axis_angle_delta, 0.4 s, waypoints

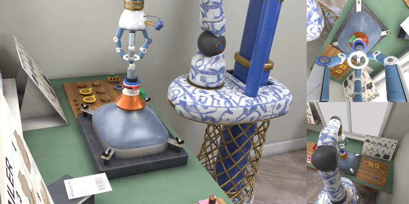R 448 147 323, 0 1 -100, 99 14 0, 49, tips 0 -32 146, 28 17 147, -28 16 147. Base. Camera 819 1152 711, -37 -81 -46, -92 38 8

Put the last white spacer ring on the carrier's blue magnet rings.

position: -0.1 0.9 -1.1; rotation: -0.43 0.04 -0.90 0.1; gripper: 3.4; thumb: 0.0 0.5 -0.1; index: -0.5 -0.3 -0.2; middle: 0.6 -0.3 -0.2
